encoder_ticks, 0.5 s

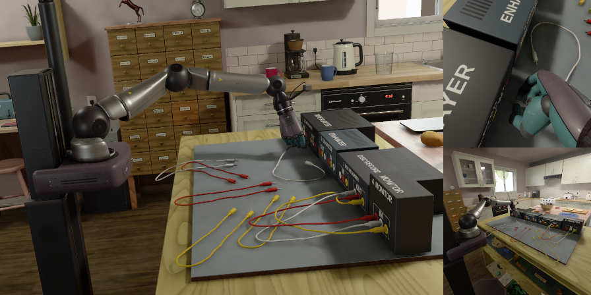R joints -38 74 -59 46 38 65 110, 759 171 41, 38 33 -86, -5 -93 -37, 1, tips 18 35 106, 19 56 108, 7 45 63, -10 43 56, -22 42 51. Torso joints 706. Base. Camera 419 -1499 547, 3 96 -28, 100 -5 -8
1611,2893,1376,2567,2477,2786,3297,1,18,35,106,19,56,108,7,45,63,-10,43,56,-22,42,51,706,0,0,2048

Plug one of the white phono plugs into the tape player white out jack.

1631,2905,1378,2526,2476,2802,3307,0,19,41,102,20,49,104,7,45,63,-10,43,56,-21,41,51,706,0,0,2048
